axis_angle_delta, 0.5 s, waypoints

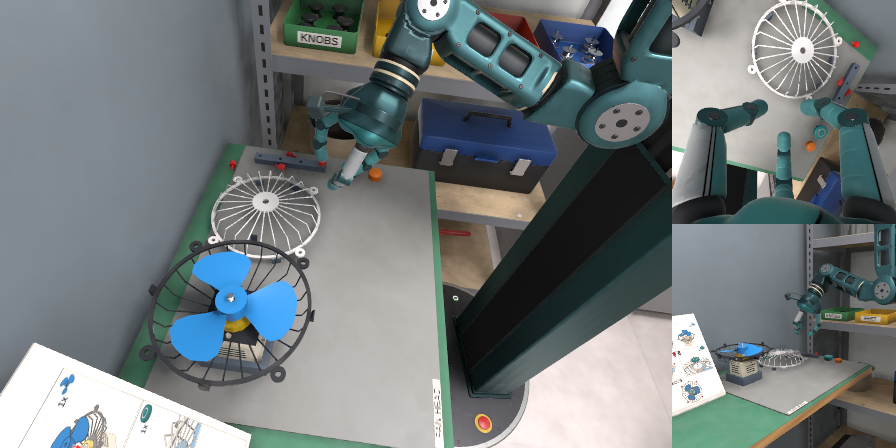R 383 -19 171, 34 -9 -94, -15 -99 4, 46, tips 0 -31 152, 27 15 152, -27 16 153. Base. Camera 418 427 578, -6 -63 -77, -100 0 8

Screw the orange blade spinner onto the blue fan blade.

position: -7.3 -12.1 -2.6; rotation: 0.06 0.14 -0.99 28.8; gripper: 4.6; thumb: 0.0 0.0 0.0; index: 0.0 0.0 0.0; middle: 0.0 0.0 0.0
base: 0.0 0.0 0.0
